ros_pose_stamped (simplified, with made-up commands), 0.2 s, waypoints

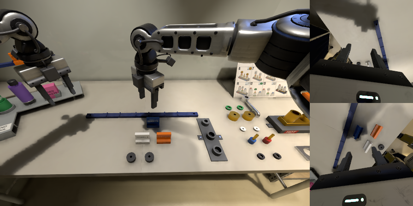R 471 26 190, 0 1 -100, -76 -65 -1, 60. L 458 321 220, 0 0 -100, 81 -58 0, 60. Base. Head 0 42. Camera 123 0 487, 74 0 -67, 0 -100 0
right_pose: {position: {x: 0.4707, y: 0.0255, z: 0.1898}, orientation: {x: -0.908, y: 0.418, z: 0.001, w: 0.005}}
right_gripper: {position: 0.0599}
left_pose: {position: {x: 0.4578, y: 0.3213, z: 0.2204}, orientation: {x: 0.890, y: 0.456, z: -0.001, w: 0.002}}
left_gripper: {position: 0.0599}
base: {forward: 0.0000, left: 0.0000, turn_left: 0.000}
head: {pan: -0.001, tilt: 0.733}

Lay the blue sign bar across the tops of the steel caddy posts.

right_pose: {position: {x: 0.4906, y: -0.0145, z: 0.1607}, orientation: {x: -0.875, y: 0.484, z: 0.000, w: 0.005}}
right_gripper: {position: 0.0559}
left_pose: {position: {x: 0.4787, y: 0.3152, z: 0.1854}, orientation: {x: 0.858, y: 0.513, z: -0.001, w: 0.002}}
left_gripper: {position: 0.0559}
